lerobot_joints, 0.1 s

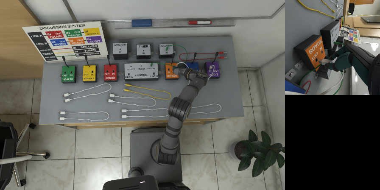R joints 9 42 -26 95 -93 -69 -3, 568 -111 86, 69 0 -72, 6 100 5, 3, tips 15 27 105, 17 47 107, 5 38 53. Torso joints 473. Base. Camera 113 136 1280, 23 -2 -97, -4 -100 2
{"j1.pos": 9.0, "j2.pos": 42.2, "j3.pos": -26.4, "j4.pos": 94.9, "j5.pos": -92.8, "j6.pos": -69.4, "j7.pos": -2.5, "grip.pos": 3, "thumb_x.pos": 15.4, "thumb_y.pos": 26.7, "thumb_z.pos": 105.2, "index_x.pos": 17.0, "index_y.pos": 46.5, "index_z.pos": 106.6, "middle_x.pos": 5.5, "middle_y.pos": 37.7, "middle_z.pos": 52.8, "t1.pos": 472.9, "forward.pos": 0.0, "left.pos": 0.0, "turn_left.pos": 0.0}

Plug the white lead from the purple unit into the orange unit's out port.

{"j1.pos": 9.3, "j2.pos": 43.1, "j3.pos": -26.1, "j4.pos": 94.5, "j5.pos": -92.4, "j6.pos": -69.4, "j7.pos": -3.1, "grip.pos": 0, "thumb_x.pos": 17.3, "thumb_y.pos": 42.6, "thumb_z.pos": 100.0, "index_x.pos": 16.3, "index_y.pos": 30.1, "index_z.pos": 99.8, "middle_x.pos": 5.5, "middle_y.pos": 37.5, "middle_z.pos": 53.2, "t1.pos": 472.9, "forward.pos": 0.0, "left.pos": 0.2, "turn_left.pos": 0.0}
